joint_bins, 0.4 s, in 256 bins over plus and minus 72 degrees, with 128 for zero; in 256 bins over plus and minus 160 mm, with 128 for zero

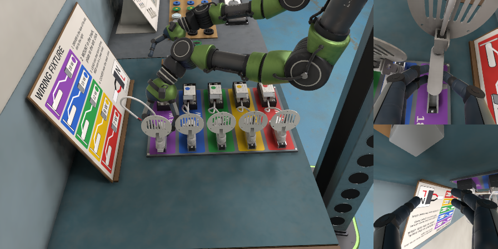R joints 14 4 70 -101 30 -23, 613 -178 76, 43 75 -50, -89 46 -8, 59, tips 0 -39 145, 12 38 147, -12 38 147. L joints -21 6 79 129 64 31, 532 208 70, -3 57 -82, 99 12 5, 19, tips 0 18 145, 12 -18 146, -12 -19 146. Torso joints 743. Base. Camera 339 898 764, 12 -72 -69, -99 -14 -3

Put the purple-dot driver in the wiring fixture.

133 146 120 85 164 140 121 128 128 128 128 128 128 128 128 128 128 128 128 128 128 128 9 128 128 128 128 128 128 128 128 128 128 128 128 128
